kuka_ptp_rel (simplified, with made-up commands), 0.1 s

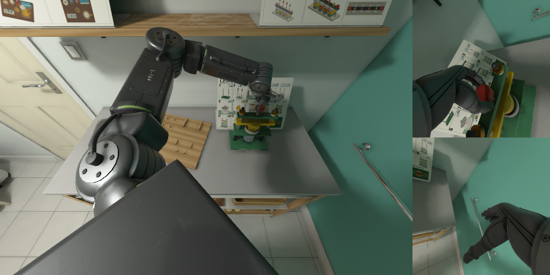R joints 132 57 -117 115 -98 68 -122, 520 -231 406, 0 0 -100, 100 0 0, 81, tips 13 -10 103, 18 89 104, 3 90 105, -11 90 102, -24 88 86. L joints 107 49 -118 96 66 -54 66, 610 252 255, -2 0 -100, -99 -13 2, 38, tips 14 -14 105, 20 -64 105, 5 -65 105, -8 -34 55, -18 -33 49. Torso joints 820. Base. Head 48 52. Camera 105 54 663, 41 46 -79, 74 -67 0

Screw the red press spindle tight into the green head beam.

R: PTP_REL {A1 -0.04, A2 -0.02, A3 -0.01, A4 -0.07, A5 0.01, A6 -0.04, A7 -0.05}
L: PTP_REL {A1 -2.06, A2 0.88, A3 2.71, A4 -2.93, A5 10.65, A6 1.62, A7 -19.54}
L: GRIP(22.1)
L: SET_ring({ring_x 0.0, ring_y 0.0, ring_z -1.3})
